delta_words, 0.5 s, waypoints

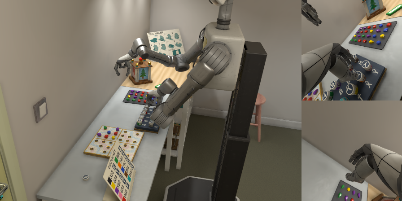R -158 738 1748, 0 100 0, -98 0 19, 39, tips 14 23 134, 25 78 135, 7 78 136, -11 44 71. L 56 906 1622, -5 100 5, 76 7 -65, 39, tips 14 -23 134, 26 -78 135, 7 -79 135, -11 -44 71. Base. Camera 990, 2 47 88, 100 -4 0

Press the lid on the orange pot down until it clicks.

R near 1 tipaway 0 open 1t500499501i500500500m500501500r500500500 L left 3 down 22 away 1 tipaway 0 open 1t500501500i500500500m500500500r500500500 B500500500
